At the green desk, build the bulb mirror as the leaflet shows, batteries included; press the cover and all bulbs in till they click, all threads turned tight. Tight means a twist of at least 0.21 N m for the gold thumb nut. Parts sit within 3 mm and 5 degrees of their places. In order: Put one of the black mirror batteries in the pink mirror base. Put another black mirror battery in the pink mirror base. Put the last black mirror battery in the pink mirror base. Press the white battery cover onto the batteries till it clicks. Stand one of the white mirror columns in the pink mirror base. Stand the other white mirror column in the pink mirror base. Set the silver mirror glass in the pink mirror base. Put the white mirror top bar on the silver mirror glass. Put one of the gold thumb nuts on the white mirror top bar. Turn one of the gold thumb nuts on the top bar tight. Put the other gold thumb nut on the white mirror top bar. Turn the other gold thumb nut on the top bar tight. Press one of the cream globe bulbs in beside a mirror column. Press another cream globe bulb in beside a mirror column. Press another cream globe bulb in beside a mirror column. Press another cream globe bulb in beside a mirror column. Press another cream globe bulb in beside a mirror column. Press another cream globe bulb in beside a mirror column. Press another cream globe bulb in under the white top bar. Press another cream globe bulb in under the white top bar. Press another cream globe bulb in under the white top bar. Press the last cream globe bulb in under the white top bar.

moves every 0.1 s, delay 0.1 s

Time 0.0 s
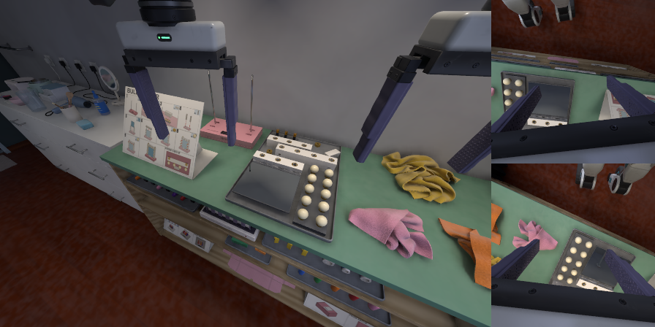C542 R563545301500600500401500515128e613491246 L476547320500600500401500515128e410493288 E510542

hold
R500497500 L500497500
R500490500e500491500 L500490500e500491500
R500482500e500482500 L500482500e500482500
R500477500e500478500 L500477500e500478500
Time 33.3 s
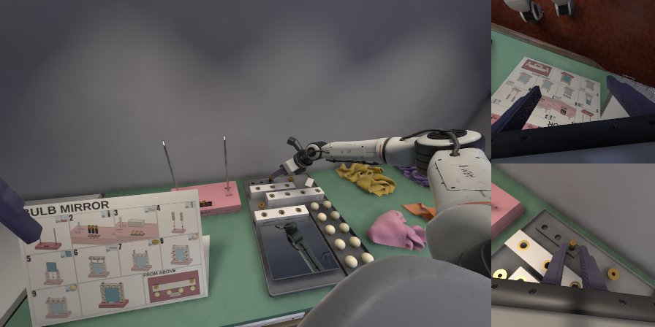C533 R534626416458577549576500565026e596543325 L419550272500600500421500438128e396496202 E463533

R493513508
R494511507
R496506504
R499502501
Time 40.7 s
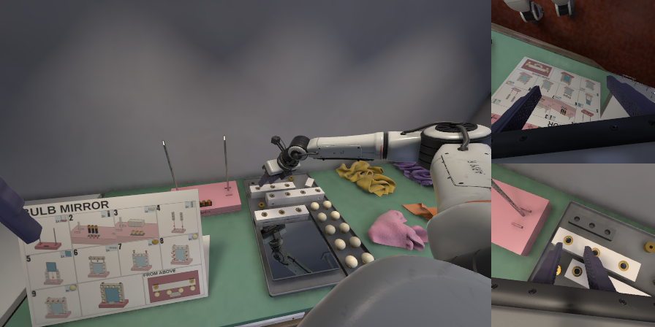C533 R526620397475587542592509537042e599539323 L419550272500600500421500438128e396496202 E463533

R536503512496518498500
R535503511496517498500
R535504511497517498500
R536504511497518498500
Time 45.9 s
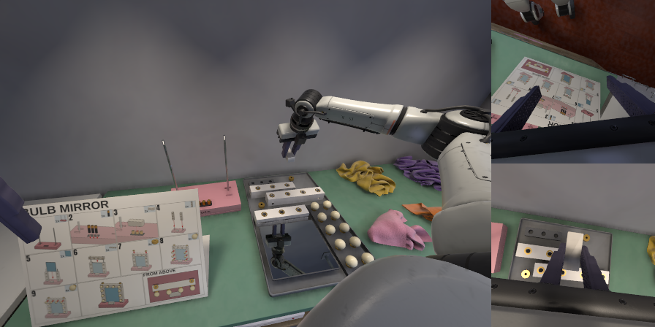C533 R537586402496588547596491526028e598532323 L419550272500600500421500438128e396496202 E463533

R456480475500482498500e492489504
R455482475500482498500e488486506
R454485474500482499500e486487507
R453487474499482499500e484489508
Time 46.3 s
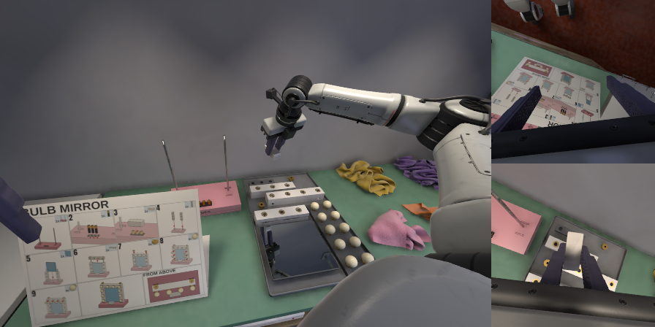C533 R520579392487588546587488548028e593527325 L419550272500600500421500438128e396496202 E463533

R453490474499482498500e480487509
R452494475499483498500e477486509
R451497476499483498500
R451500477499482498500
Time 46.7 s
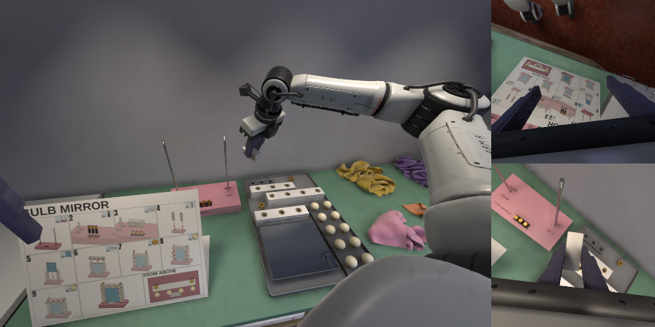C533 R499575380479589540571486569028e583521329 L419550272500600500421500438128e396496202 E463533

R451505479498482497500
R452510481498482497500
R454515484498482497500e464497509
R456520487497482497500e464501508
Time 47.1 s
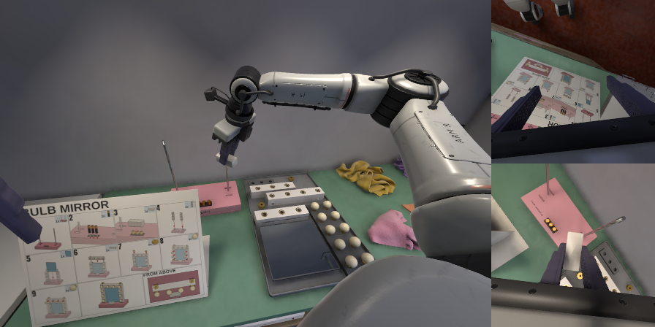C533 R478578371474591531549485586028e567519334 L419550272500600500421500438128e396496202 E463533

R460525491496482497500e464505507
R464529495496483498500
R470534499496483498500
R476538503496483499500
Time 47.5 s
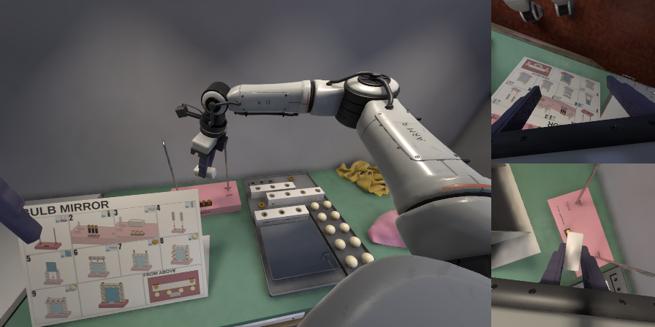C533 R461589367472594518524488596028e551523336 L419550272500600500421500438128e396496202 E463533

R483541507495483500500
R489543509495482501500
R497543511496483502500
R502541511496484503500
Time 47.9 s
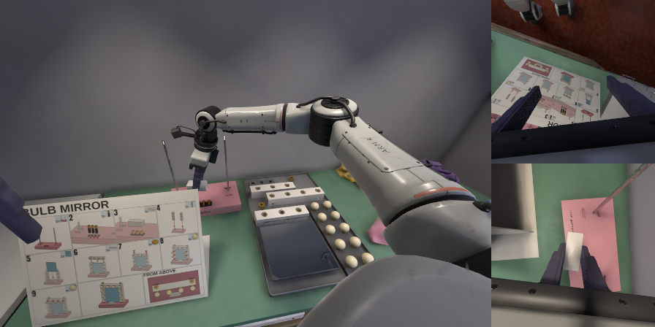C533 R455608370470595503497496600028e543536338 L419550272500600500421500438128e396496202 E463533

R505532509497487503500
R505523507498490502500
R504511504
hold
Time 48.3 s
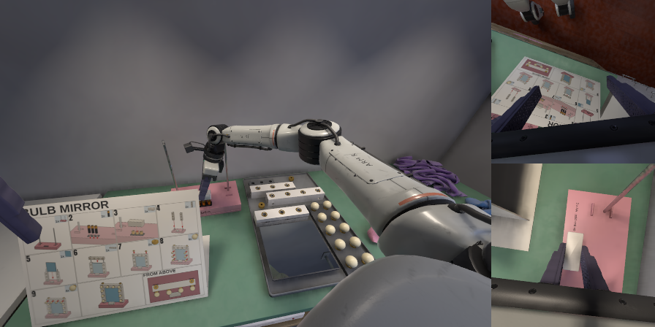C533 R457620374467594492480501598028e541544338 L419550272500600500421500438128e396496202 E463533

hold
R500500500500500500500
hold
R500501500
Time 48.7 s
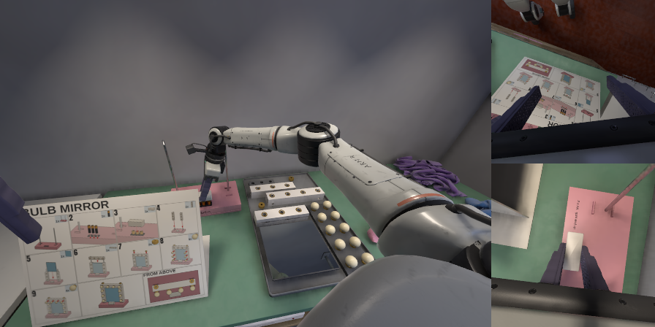C533 R457621374467594493480500598028e541544338 L419550272500600500421500438128e396496202 E463533

R500507501
R500513501
R500515500
R500513500
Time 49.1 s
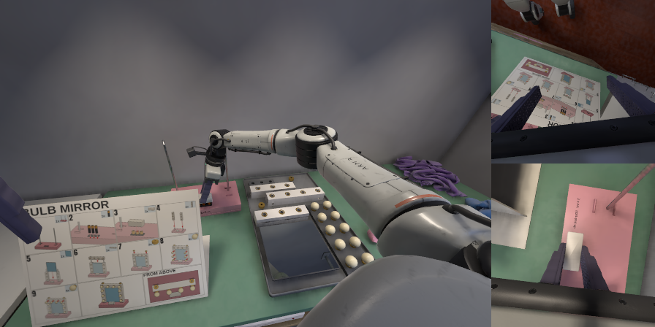C533 R457626374467594493480500598028e540547337 L419550272500600500421500438128e396496202 E463533

R499509500500499501500
R499505501
R500503500
R500502499500501500500
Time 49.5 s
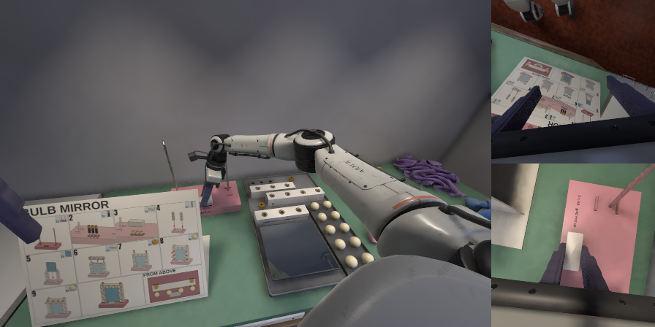C533 R456628374466594492479500598028e540548337 L419550272500600500421500438128e396496202 E463533

R501501500
R501502500
R501502501
R500501501500499500500
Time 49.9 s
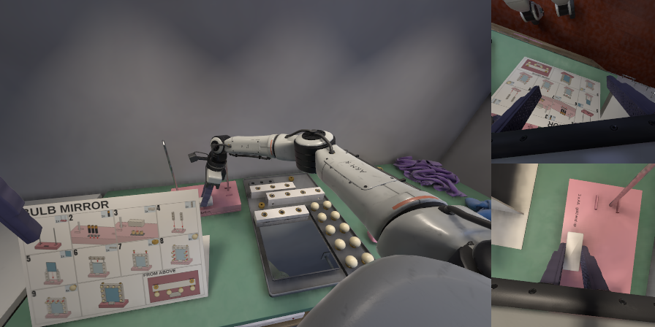C533 R457629374466594492479501598028e540549337 L419550272500600500421500438128e396496202 E463533

R500501501
R500502500
R500502500501501500500
hold
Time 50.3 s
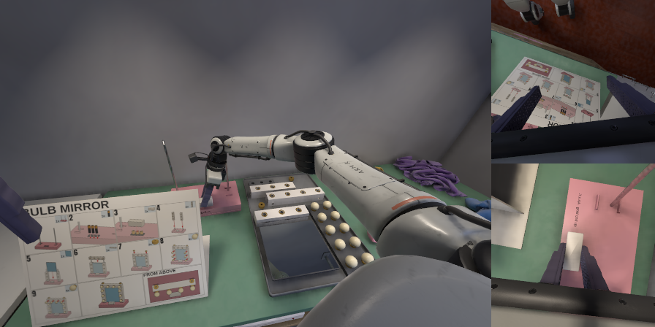C533 R457629374466594493479500598028e540549337 L419550272500600500421500438128e396496202 E463533

hold
R500503500
R500506500
R500509500
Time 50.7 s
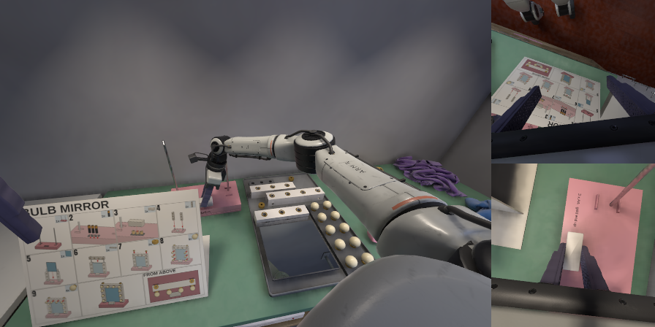C533 R457629374466594493480500598028e540549338 L419550272500600500421500438128e396496202 E463533

R500512500
R500513500
hold
hold
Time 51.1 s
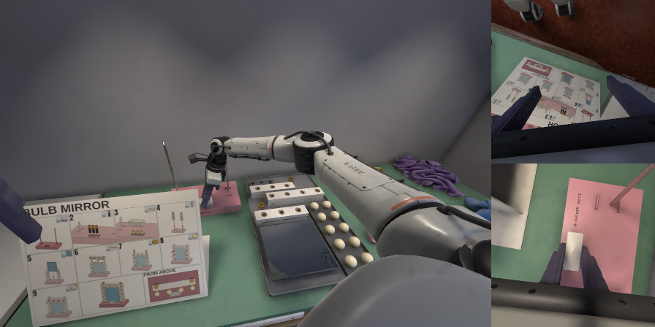C533 R456629375466594493480500598028e539550338 L419550272500600500421500438128e396496202 E463533

R500508501
R500504501
R500500501
R500498501
R500497501
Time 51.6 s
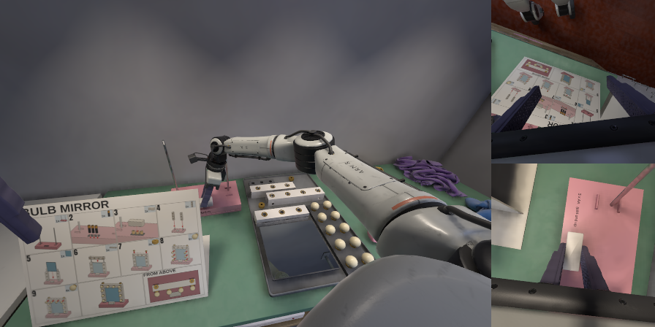C533 R457629374466594493480500598028e540549337 L419550272500600500421500438128e396496202 E463533

hold
hold
R500497501500500500512
hold
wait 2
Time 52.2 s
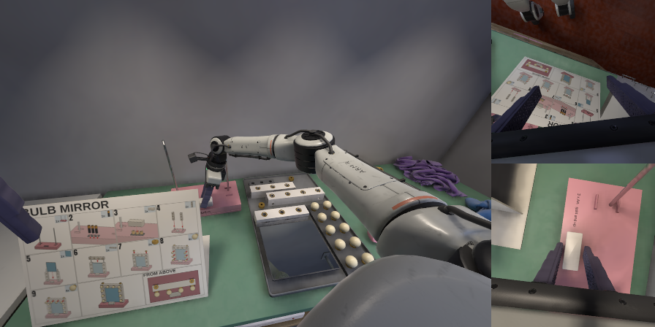C533 R457628374466594493480500598040e540549337 L419550272500600500421500438128e396496202 E463533

R502494499
R506482500
R510472493499502500511
R512469478496506500500e527478503 Le500500501
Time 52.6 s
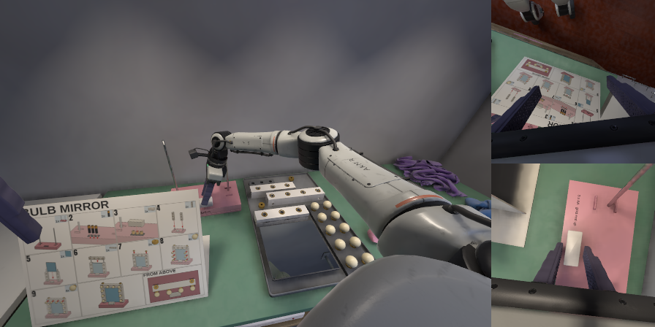C533 R459622373466594493481500598051e544545338 L419550272500600500421500438128e396496202 E463533

R513470465493509499500
R514469459491510498500
R516467459490511496500
R518464463488511494500
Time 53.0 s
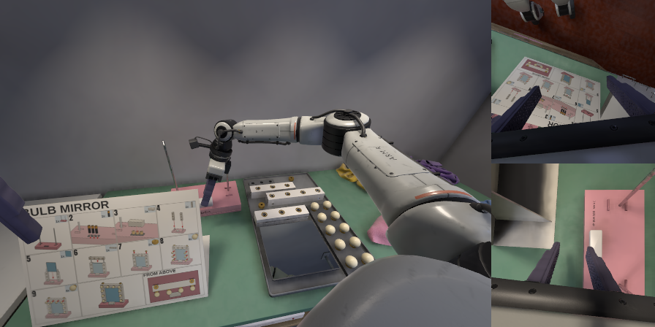C533 R465608357467594488496511599051e557536338 L419550272500600500421500438128e396496202 E463533

R520463471487511492500
R521464482487510491500
R522468493488510489500
R523473502489511488500
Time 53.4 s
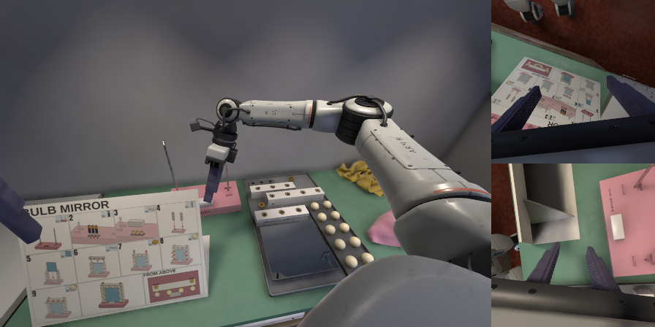C533 R476591349478594475517529594051e560529337 L419550272500600500421500438128e396496202 E463533

R524478508491512487500
R525483512493512487500e492488498
R525487515494513488500e493489498
R525491517496514489500
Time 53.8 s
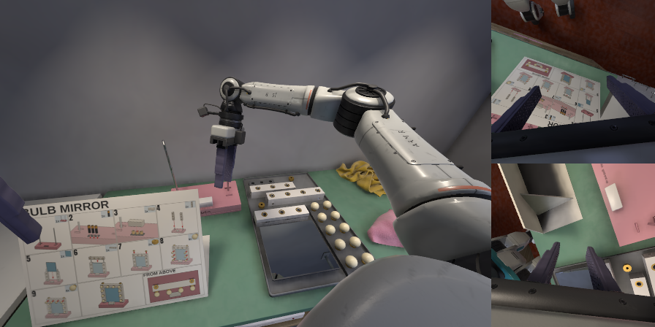C533 R487584355489594468541533585051e558524336 L419550272500600500421500438128e396496202 E463533

R525494517497515489500
R524497516498515490500
R523500515498516491500
R522502515498517492500
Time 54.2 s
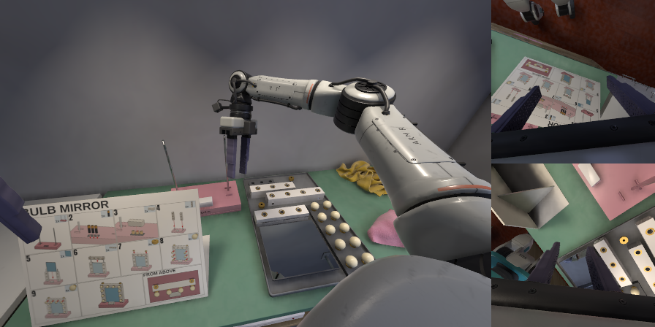C533 R497583362495594466564529571051e558524336 L419550272500600500421500438128e396496202 E463533

R522504514499517492500
R521505513499517493500
R521506511499517494500
R520508510499517495500
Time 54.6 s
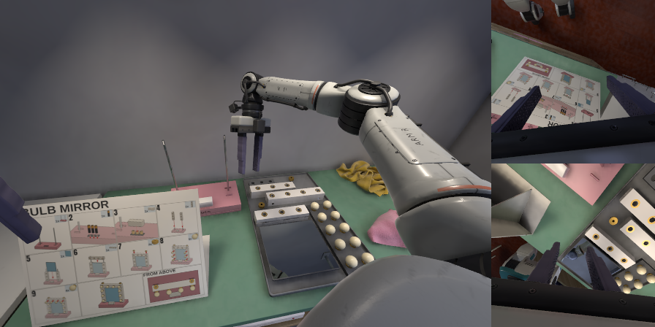C533 R505585367495594466581524554051e561524336 L419550272500600500421500438128e396496202 E463533

R519509509499518495500
R518509508499518496500
R518510507499518496500
R518511506499518497500
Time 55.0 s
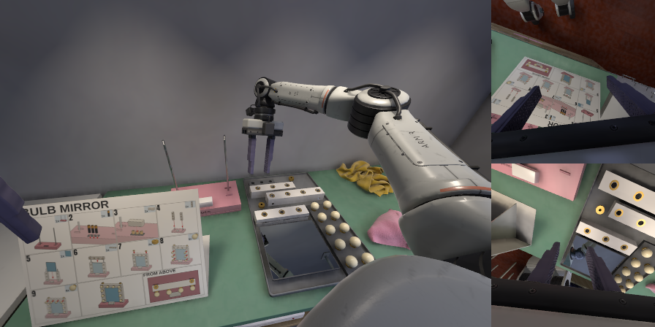C533 R514589371491594466595518526051e567526336 L419550272500600500421500438128e396496202 E463533

R517511505499518498500
R516511504499518498500
R515512504498518498500
R514513503498518499500e517503495
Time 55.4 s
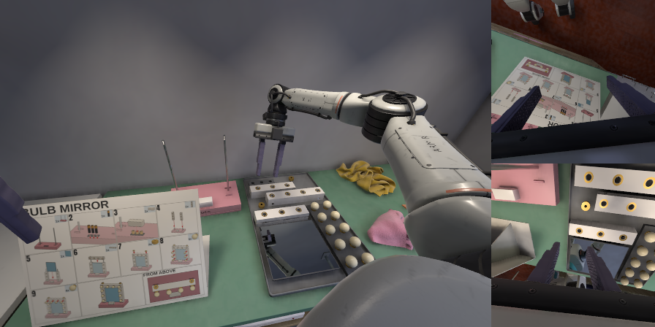C533 R521595373485593467599516498051e574529334 L419550272500600500421500438128e396496202 E463533

R514513502498519500500
R513512501498519500500
R513513500497518500500
R513514500497518501500
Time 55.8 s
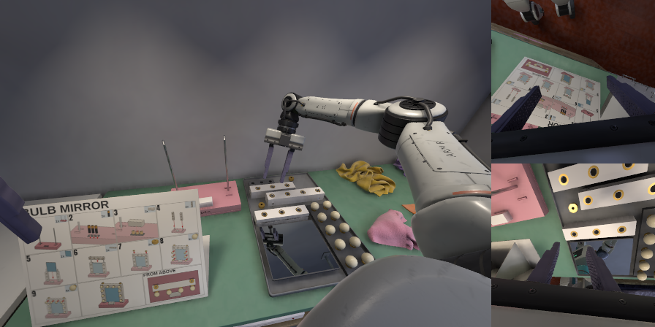C533 R526600373477592469595515474051e583531332 L419550272500600500421500438128e396496202 E463533

R512514499497518501500
R512514498496518502500
R511514498496518502500
R510515498496517502500
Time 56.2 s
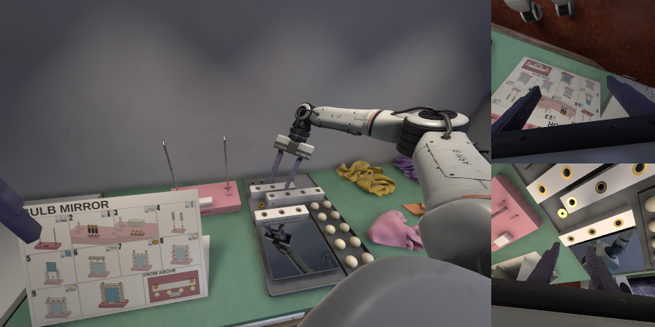C533 R531606372466590472584515448051e592535327 L419550272500600500421500438128e396496202 E463533

R510515497495517503500
R509514496495518503500
R509514496495518503500
R508515495495517504500
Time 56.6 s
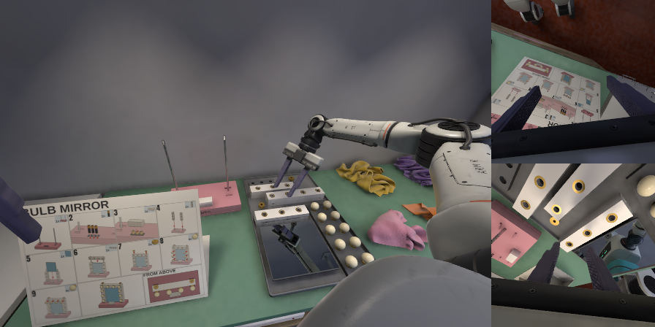C533 R535612371456586476566513426051e600539322 L419550272500600500421500438128e396496202 E463533

R508515495494517505500
R507515495494517505500
R506515494493516505500
R506514494493516506500
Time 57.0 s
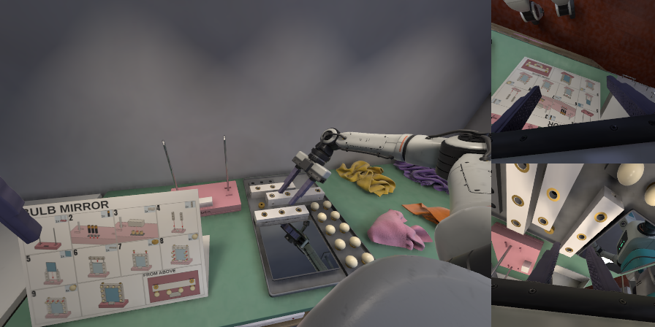C533 R538619369444581480545509411051e606542317 L419550272500600500421500438128e396496202 E463533

R506514493493516506500
R505515493493516506500
R504513494494513506500
R503510495495510505500
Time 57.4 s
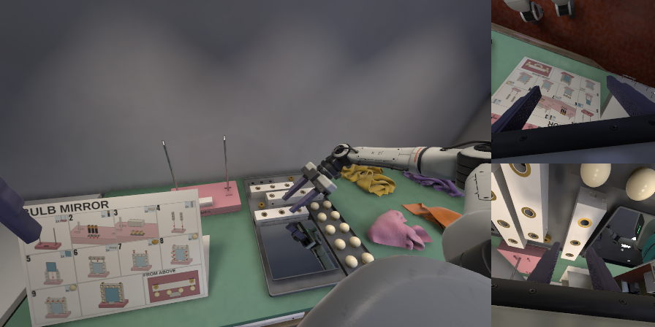C533 R541626366432573487521502402051e611544312 L419550272500600500421500438128e396496202 E463533

R502506496497506503500
hold
R500500500
R499500501500500500500
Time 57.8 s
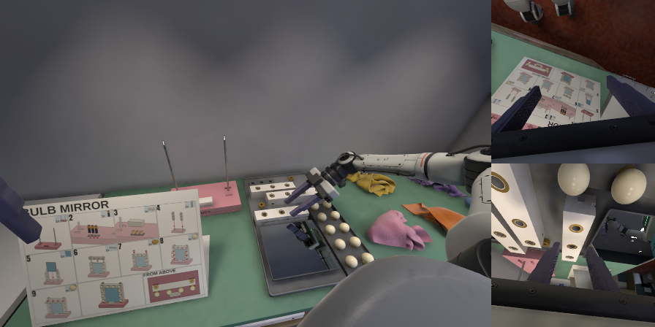C533 R541627365431571488517501401051e612544310 L419550272500600500421500438128e396496202 E463533

hold
hold
R495506499499500500500
R490512499
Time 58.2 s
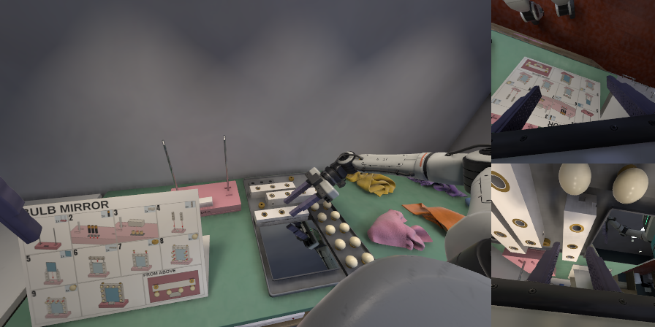C533 R539628365431571488517500401051e611544311 L419550272500600500421500438128e396496202 E463533

R488514499
R488513499
R489512498
R490510498
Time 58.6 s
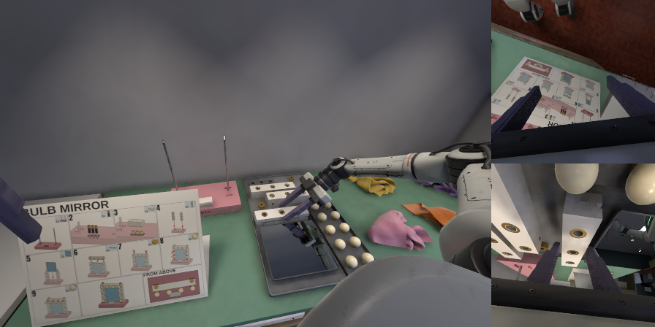C533 R534634364431571488517500401051e608545315 L419550272500600500421500438128e396496202 E463533

R494506499
hold
R500500500
R500500500500500500460
R500500500500500500460
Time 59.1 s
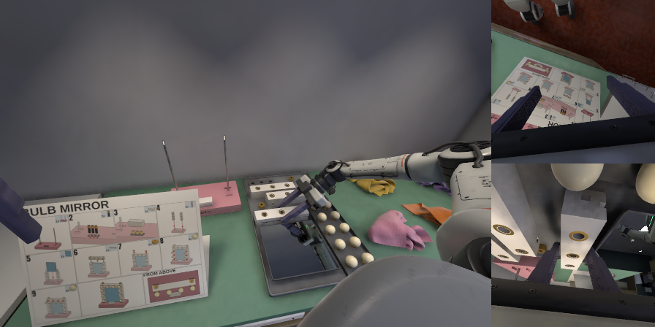C533 R533635364431571488517500401051e607545316 L419550272500600500421500438128e396496202 E463533

R500500500500500500460
R500500500500500500460
R500500500500500500490
R500500500500500500490
R500500500500500500490
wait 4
R501488500
R500475500
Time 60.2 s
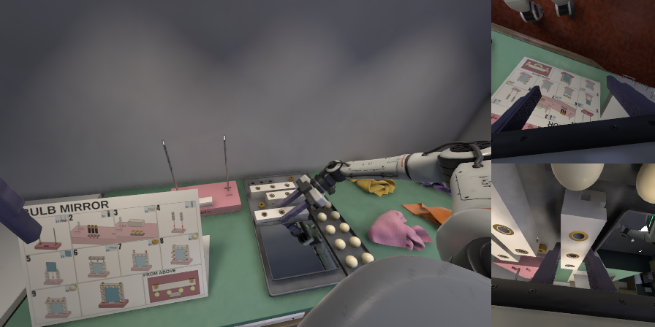C533 R533635364431571487517499402044e608545315 L419550272500600500421500438128e396496202 E463533

R498468501501499500500
R496466502502498499500
R488466506507495497500
R481467509511491495500
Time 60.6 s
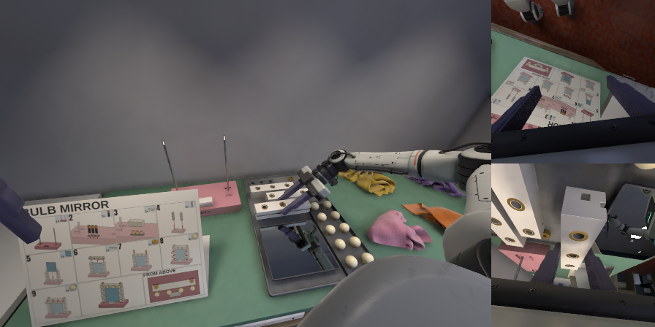C533 R532621365432573488519502402044e611544311 L419550272500600500421500438128e396496202 E463533

R477469510513489493500
R476469510513489493500
R476470509514489493500
R476471508514489492500
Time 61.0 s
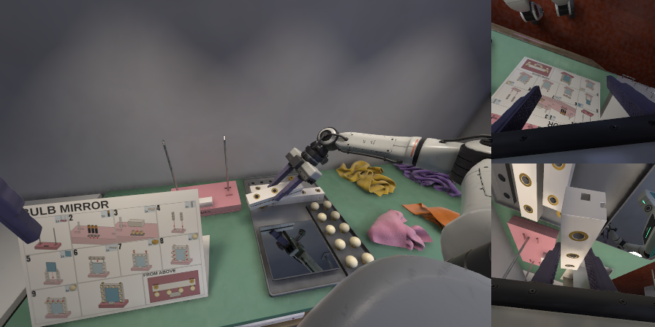C533 R521606369443582495538520410044e607542316 L419550272500600500421500438128e396496202 E463533

R476471507514490492500
R475471507513490492500
R475472506513490492500
R475473505513490491500
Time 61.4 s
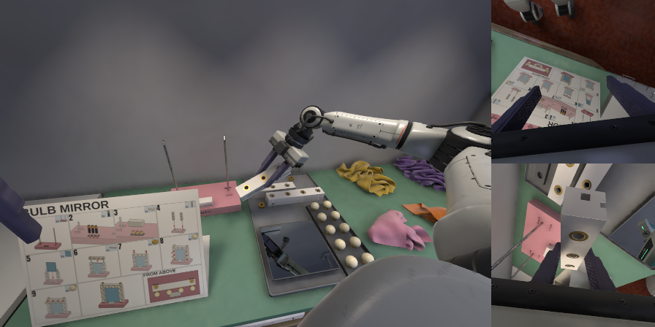C533 R512595372453588503552531420044e600537322 L419550272500600500421500438128e396496202 E463533

R474473505513490491500
R473472505513490491500
R473472505513490491500
R473472505513490490500
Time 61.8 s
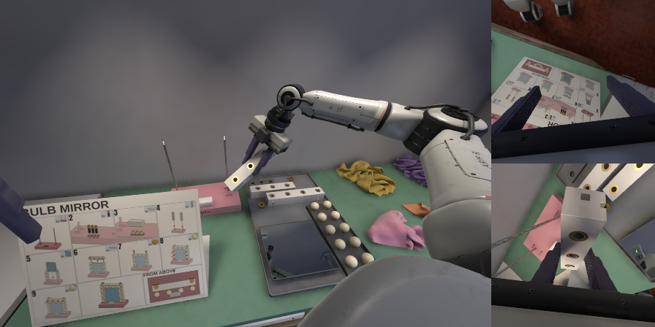C533 R500583374464592514568536436044e588530329 L419550272500600500421500438128e396496202 E463533

R472471504513489490500e466476511
R471471503513489491500e466475508
R470471504513489491500
R469471504513489491500
